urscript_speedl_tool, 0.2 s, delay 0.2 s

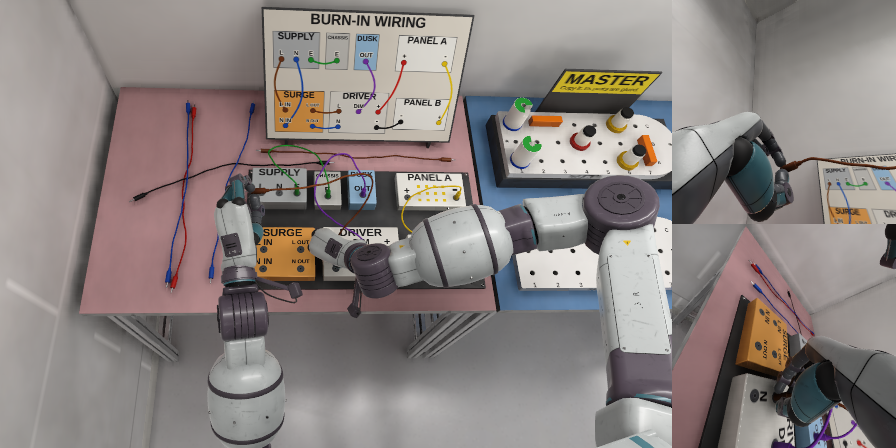R 82 1138 458, 22 88 41, -88 -1 48, 4, tips 19 44 153, 34 69 153, 8 69 154. L -102 896 478, 12 41 90, 40 81 -42, 0, tips 24 -44 133, 27 -70 135, 9 -56 79. Base. Camera 1201, 7 91 41, 100 -7 0

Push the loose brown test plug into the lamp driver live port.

speedl(in_tool([-0.001, 0.001, -0.005, 0.00, 0.00, 0.00]), a=5) # right
rq_move(201) # right
set_thumb([0.000, 0.014, 0.000]) # right
set_index([-0.004, -0.011, -0.001]) # right
set_middle([-0.001, -0.006, -0.001]) # right
speedl(in_tool([0.000, 0.000, 0.000, 0.00, 0.00, 0.00]), a=5) # left
rq_move(255) # left
set_thumb([0.000, 0.000, 0.000]) # left
set_index([0.000, 0.000, 0.000]) # left
set_middle([0.000, 0.000, 0.000]) # left
set_base([0.000, 0.000, 0.00])
